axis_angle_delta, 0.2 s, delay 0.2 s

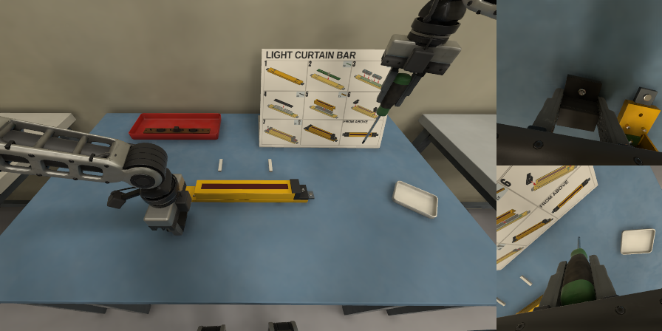R 526 -361 227, 0 0 -100, -48 -88 0, 29. L 335 158 16, 0 0 -100, 100 -4 0, 44. Base. Head -2 49. Camera 118 -3 464, 66 -3 -75, -4 -100 0

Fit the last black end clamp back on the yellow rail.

right position: 0.0 0.0 0.0; gripper: 1.9
left position: 0.1 0.0 1.6; rotation: -0.03 -0.94 -0.33 0.1; gripper: 3.4
base: 0.0 0.0 0.0
